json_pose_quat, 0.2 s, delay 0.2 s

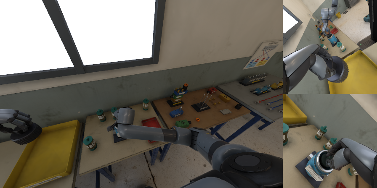R 512 5 143, 4 0 -100, 97 26 4, 7, tips 17 38 122, 25 61 124, 6 62 124, -14 59 121. L 519 453 277, 3 -1 -100, -10 100 -1, 30, tips 18 -24 123, 25 -68 125, 6 -72 125, -14 -63 121. Base. Camera 132 -24 687, 73 -23 -64, -29 -96 0
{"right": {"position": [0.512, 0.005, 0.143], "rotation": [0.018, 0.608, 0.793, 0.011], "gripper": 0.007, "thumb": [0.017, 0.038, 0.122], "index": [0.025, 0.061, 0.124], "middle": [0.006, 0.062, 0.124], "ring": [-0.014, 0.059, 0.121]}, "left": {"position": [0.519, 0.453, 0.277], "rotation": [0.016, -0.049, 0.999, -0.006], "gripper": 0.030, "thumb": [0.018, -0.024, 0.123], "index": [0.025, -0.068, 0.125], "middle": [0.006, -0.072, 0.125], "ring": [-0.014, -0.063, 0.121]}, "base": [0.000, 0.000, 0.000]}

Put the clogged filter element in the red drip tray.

{"right": {"position": [0.512, 0.005, 0.159], "rotation": [0.018, 0.609, 0.793, 0.011], "gripper": 0.000, "thumb": [0.021, 0.067, 0.108], "index": [0.023, 0.040, 0.115], "middle": [0.006, 0.051, 0.120], "ring": [-0.014, 0.057, 0.121]}, "left": {"position": [0.519, 0.453, 0.278], "gripper": 0.015, "thumb": [0.022, -0.064, 0.106], "index": [0.024, -0.044, 0.116], "middle": [0.006, -0.054, 0.119]}}
